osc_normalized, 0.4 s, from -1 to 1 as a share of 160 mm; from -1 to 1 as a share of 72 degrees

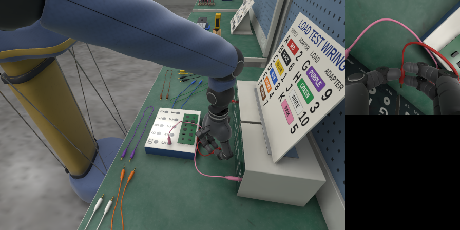R 757 -451 844, 3 1 -100, -52 85 0, 3, tips 0 -14 159, 15 10 160, -15 13 161. Base. Camera 639 -906 1416, -5 76 -65, 100 2 -5

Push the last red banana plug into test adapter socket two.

[-0.026, 0.164, 0.321, -0.033, 0.184, -0.492, 1.00, 0.000, 0.000, 0.000, 0.000, 0.000, 0.000, 0.000, 0.000, 0.000, 0.000, 0.000, -0.001]
